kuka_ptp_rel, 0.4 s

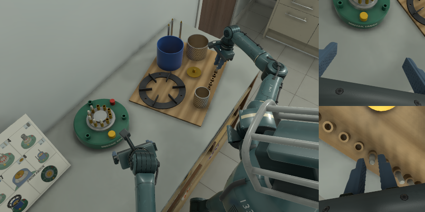R joints 102 120 -99 62 93 -87 -85, 90 -759 68, 14 6 -99, 46 -89 1, 21. L joints 103 12 -86 94 -91 57 -158, 462 -142 260, 27 -59 -76, -91 -42 1, 110. Torso joints 379. Base. Camera 358 297 1127, 2 -59 -81, -100 -6 2

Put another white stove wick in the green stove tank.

R: PTP_REL {A1 1.05, A2 0.03, A3 -2.76, A4 -0.27, A5 0.41, A6 1.84, A7 -0.31}
R: GRIP(0.4)
